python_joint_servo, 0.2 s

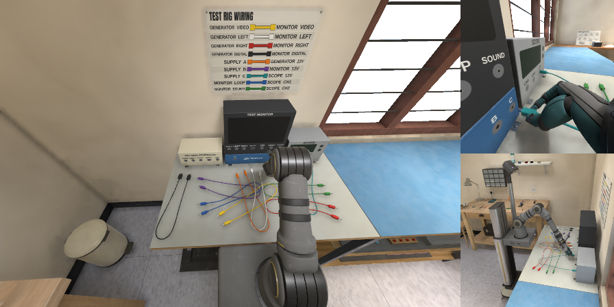R joints 3 46 -6 103 67 -33 26, 596 -167 52, 71 -3 -71, -4 -100 0, 2, tips 13 28 104, 14 47 105, 6 38 53. Torso joints 563. Base. Head -3 45. Camera 22 154 718, 71 -4 -71, -5 -100 0
arm.servo_j([0.047, 0.802, -0.108, 1.793, 1.177, -0.579, 0.453])
arm.gripper.move(0.002)
arm.move_thumb(0.013, 0.028, 0.104)
arm.move_index(0.014, 0.047, 0.105)
arm.move_middle(0.006, 0.038, 0.053)
torso.move(0.563)
base.move(0.000, 0.000, 0.000)
head.move(-0.053, 0.784)

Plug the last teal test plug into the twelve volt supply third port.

arm.servo_j([0.047, 0.811, -0.108, 1.780, 1.182, -0.578, 0.447])
arm.gripper.move(0.000)
arm.move_thumb(0.014, 0.036, 0.102)
arm.move_index(0.014, 0.039, 0.102)
base.move(0.000, 0.000, 0.001)
head.move(-0.055, 0.784)
